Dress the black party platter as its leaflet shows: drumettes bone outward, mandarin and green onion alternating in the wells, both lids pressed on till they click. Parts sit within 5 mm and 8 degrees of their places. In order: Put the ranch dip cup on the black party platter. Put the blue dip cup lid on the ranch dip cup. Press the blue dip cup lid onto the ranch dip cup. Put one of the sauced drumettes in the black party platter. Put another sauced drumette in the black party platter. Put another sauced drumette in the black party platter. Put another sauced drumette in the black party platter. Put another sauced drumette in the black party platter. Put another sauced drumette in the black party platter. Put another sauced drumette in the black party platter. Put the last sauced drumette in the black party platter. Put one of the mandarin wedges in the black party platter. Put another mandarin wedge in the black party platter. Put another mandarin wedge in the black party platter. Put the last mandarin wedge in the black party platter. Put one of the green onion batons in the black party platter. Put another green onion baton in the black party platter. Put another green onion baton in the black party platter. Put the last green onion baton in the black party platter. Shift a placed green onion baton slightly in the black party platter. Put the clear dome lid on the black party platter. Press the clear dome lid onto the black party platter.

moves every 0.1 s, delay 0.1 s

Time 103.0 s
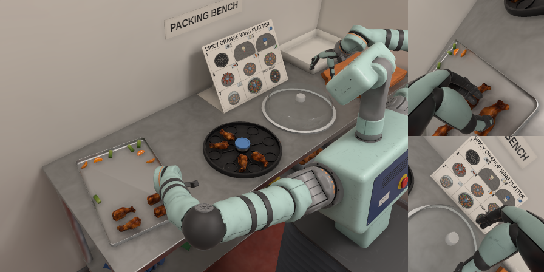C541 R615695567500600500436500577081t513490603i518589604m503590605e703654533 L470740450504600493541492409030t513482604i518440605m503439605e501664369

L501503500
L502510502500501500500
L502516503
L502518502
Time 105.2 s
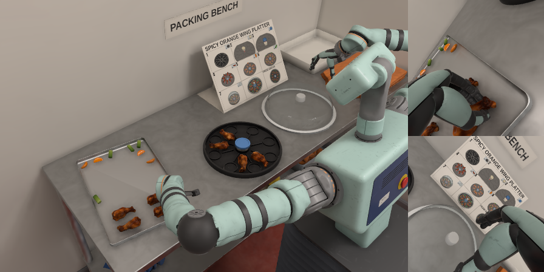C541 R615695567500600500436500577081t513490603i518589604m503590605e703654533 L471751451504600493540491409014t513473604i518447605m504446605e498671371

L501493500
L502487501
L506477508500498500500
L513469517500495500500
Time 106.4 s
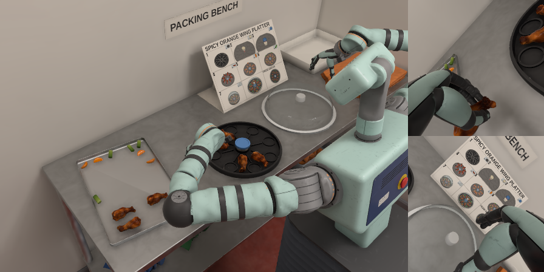C541 R615695567500600500436500577081t513490603i518589604m503590605e703654533 L496736489507600494571491430014t513473604i518447605m504446605e486688403

L538498554501484500500
L538498554501483500500
L537499554500483500500
L537499554500483500500
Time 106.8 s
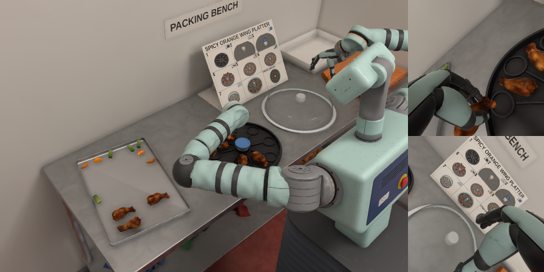C541 R615695567500600500436500577081t513490603i518589604m503590605e703654533 L513736514508600496586491450014t513473604i518447605m504446605e492690439

L537499554501483500500
L537499552501484500500
L533503547501485500500
L527506540501487500500
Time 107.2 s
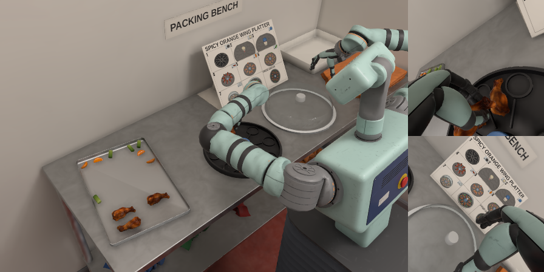C541 R615695567500600500436500577081t513490603i518589604m503590605e703654533 L530736538508600497596491473014t513473604i518447605m504446605e512687468

L518507527502491500500
L510506515502495500500
L503503505
L500501500501499499500
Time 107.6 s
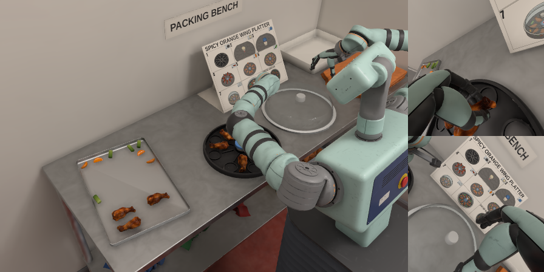C541 R615695567500600500436500577081t513490603i518589604m503590605e703654533 L539739552508600498599492487014t513473604i518447605m504446605e530688480

hold
L499499498501500500500
hold
hold
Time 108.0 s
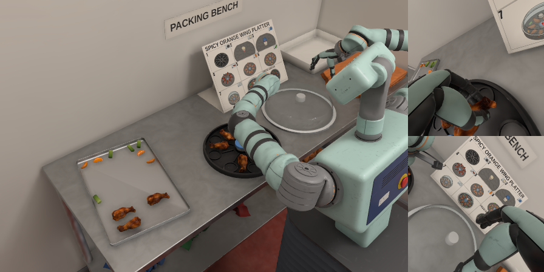C541 R615695567500600500436500577081t513490603i518589604m503590605e703654533 L539740552508600500599492487014t513473604i518447605m504446605e531688480

hold
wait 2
L499498497
hold
L500498498
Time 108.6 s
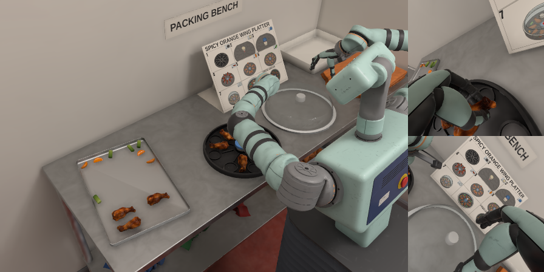C541 R615695567500600500436500577081t513490603i518589604m503590605e703654533 L539740552508600500599492487014t513473604i518447605m504446605e530688480

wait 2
L500506499500501500500
L501514499500502500500
L501517499
L500517498500501500500
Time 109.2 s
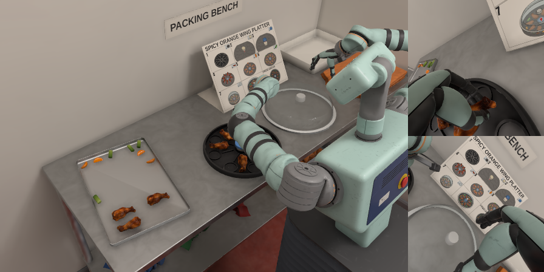C541 R615695567500600500436500577081t513490603i518589604m503590605e703654533 L539743552508600499599492486014t513473604i518447605m504446605e531690480

L500514498
L500509498t500493498i500504499m500503499
L500504498t500498500i500501500m500501500
Lt500501500i500499500m500499500
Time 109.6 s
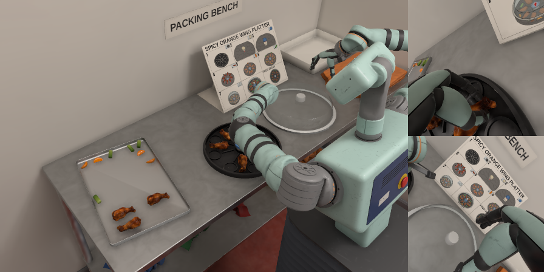C541 R615695567500600500436500577081t513490603i518589604m503590605e703654533 L539750552508600499599492485014t513473604i518447605m504446605e532694479

Lt500501500i500499500
Lt500501500i500498500m500498500
Lt500501500m500498500
hold
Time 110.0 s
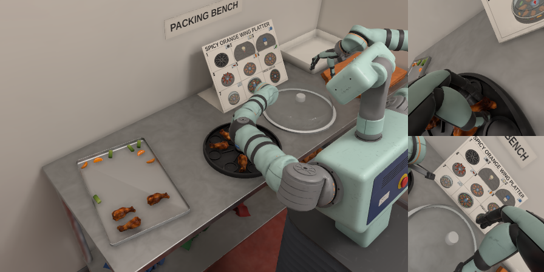C541 R615695567500600500436500577081t513490603i518589604m503590605e703654533 L539750552508600499599492485018t513475604i518445605m504444605e532694479

hold
Li500501500
Lm500499500
Lm500498500
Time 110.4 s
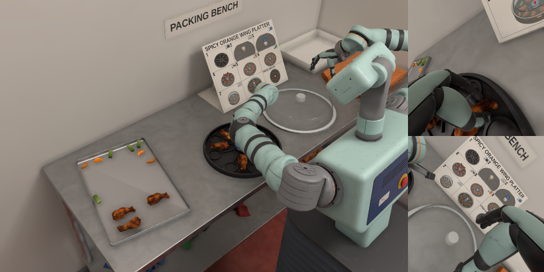C541 R615695567500600500436500577081t513490603i518589604m503590605e703654533 L539750552508600499599492485019t512476604i518445605m504444605e532694479

hold
hold
hold
L500494498
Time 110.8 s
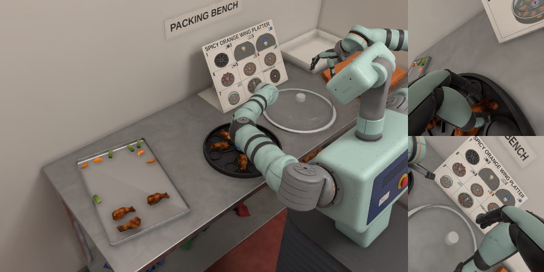C541 R615695567500600500436500577081t513490603i518589604m503590605e703654533 L539750552508600499599492485019t512476604i518445605m504443605e532694479

L499487497t500502500i500498500m500497501
L494477492500502500500t500505500i500496500
L488471484500505500500i500495500m500498500
L479473473500509499500t500504500
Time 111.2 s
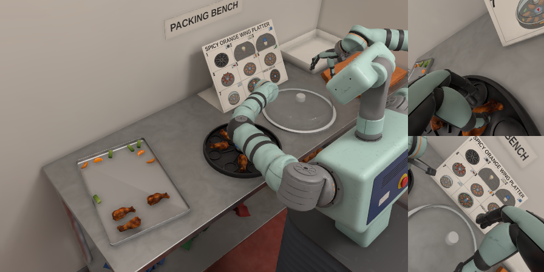C541 R615695567500600500436500577081t513490603i518589604m503590605e703654533 L539747552508600499598492485021t512477604i518445605m504441605e529691478

L470479463500512499500
L463488454499514500500e449502455
L459495450499516500500i500499500
L458498448499517500500
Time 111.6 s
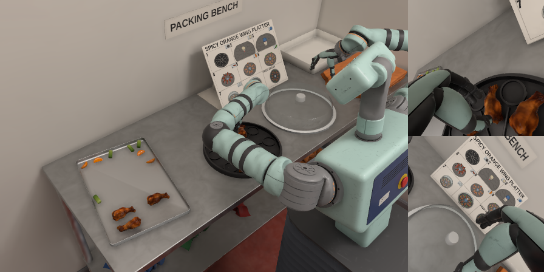C541 R615695567500600500436500576081t513490603i518589604m503590605e703654533 L528737540508600499595492470029t512481604i518440605m504439605e508688464

L458499448499517500500
L458499448499516500500
L458500448499516500500
L458500448499517499500
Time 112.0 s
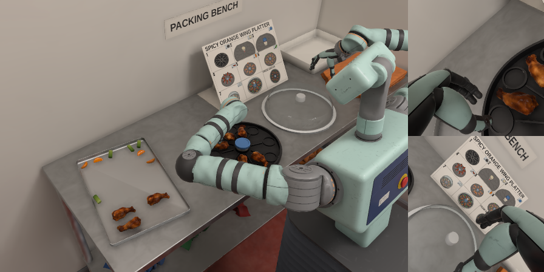C541 R615695567500600500436500577081t513490603i518589604m503590605e703653533 L507736515507600497583492445029t512481604i518439605m504439605e491691435

L458499448499517499500
L458499448499517500500
L458499449499517500500
L459499450500517500500
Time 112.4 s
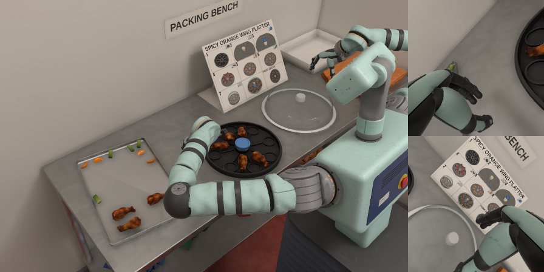C541 R615695567500600500436500577081t513490603i518589604m503590605e703653533 L489737492507600494566491425029t512481604i518439605m504439605e486688403

L460499451500516500500
L464502455500514500500
L470506462500512501500
L479507474500509501500
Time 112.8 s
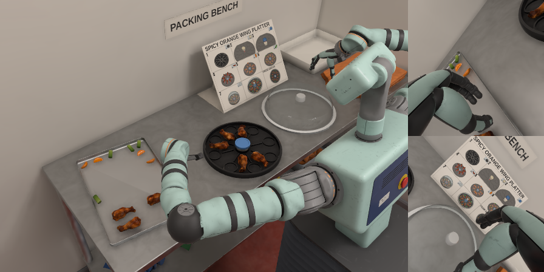C541 R615695567500600500436500577081t513490603i518589604m503590605e703654533 L471737471505600493546491412029t512481604i518439605m504439605e492679382

L487505484499506500500
L494502492
hold
hold
